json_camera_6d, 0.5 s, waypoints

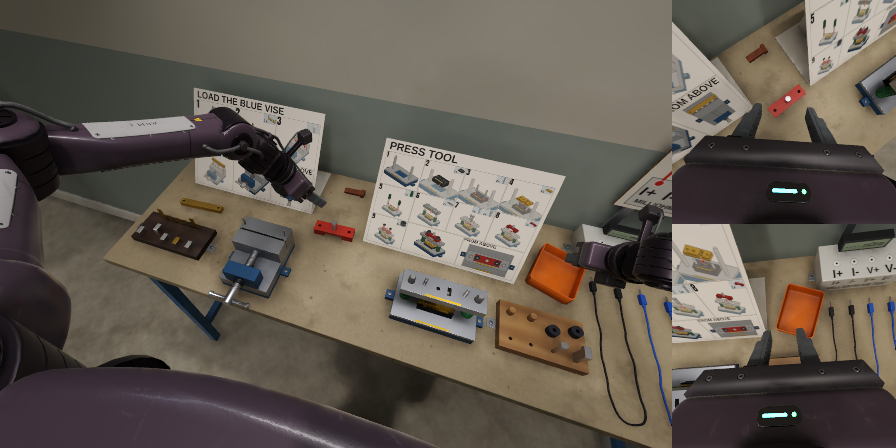R 523 79 662, 17 10 98, 95 26 -19, 35. L -56 -77 781, 46 29 84, 52 68 -52, 63. Base. Camera 1617, 0 -60 -80
{"right": {"position": [0.523, 0.079, 0.662], "rotation": [0.273, -0.961, 0.048, 0.946, 0.259, -0.194], "gripper": 0.035}, "left": {"position": [-0.056, -0.077, 0.781], "rotation": [0.719, -0.676, -0.165, 0.518, 0.678, -0.522], "gripper": 0.063}, "base": [0.000, 0.000, 0.000]}

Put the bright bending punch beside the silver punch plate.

{"right": {"position": [0.529, 0.081, 0.663], "rotation": [0.276, -0.960, 0.048, 0.946, 0.262, -0.189], "gripper": 0.035}, "left": {"position": [-0.050, -0.077, 0.778], "rotation": [0.721, -0.674, -0.163, 0.518, 0.680, -0.519], "gripper": 0.063}, "base": [0.001, -0.106, -0.001]}
